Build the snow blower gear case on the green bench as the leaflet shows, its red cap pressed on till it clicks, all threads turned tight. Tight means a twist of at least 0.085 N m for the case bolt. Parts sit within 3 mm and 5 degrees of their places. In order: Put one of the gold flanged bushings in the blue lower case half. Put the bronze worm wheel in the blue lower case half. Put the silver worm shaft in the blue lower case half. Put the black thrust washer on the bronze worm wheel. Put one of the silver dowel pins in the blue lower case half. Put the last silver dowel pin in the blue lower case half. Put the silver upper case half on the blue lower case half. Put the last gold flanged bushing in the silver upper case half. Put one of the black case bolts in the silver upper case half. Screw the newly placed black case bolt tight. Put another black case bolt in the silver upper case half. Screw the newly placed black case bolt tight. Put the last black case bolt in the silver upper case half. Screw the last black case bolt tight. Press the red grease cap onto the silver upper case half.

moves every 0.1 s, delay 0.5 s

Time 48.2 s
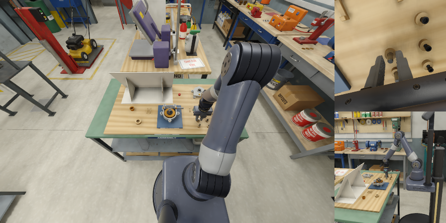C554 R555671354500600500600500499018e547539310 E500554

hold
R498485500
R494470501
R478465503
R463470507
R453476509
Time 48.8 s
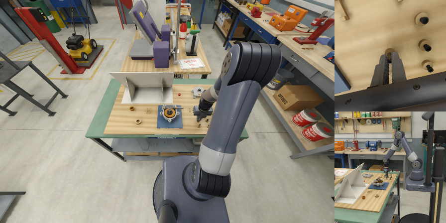C554 R555671354500600500600500498009e547539310 E500554

R450481510
R449487511
R450493511
R462505507
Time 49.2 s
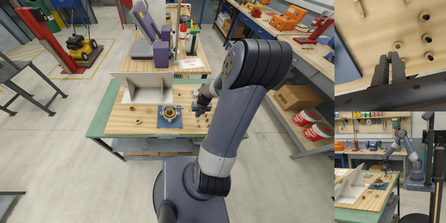C554 R548659355500600501600500498009e543535303 E500554

R477514504
R491511502
hold
hold
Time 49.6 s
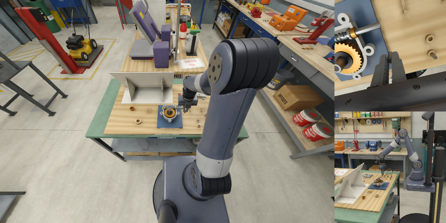C554 R526652360500600501600500499009e534533299 E500554

hold
hold
hold
R501500500
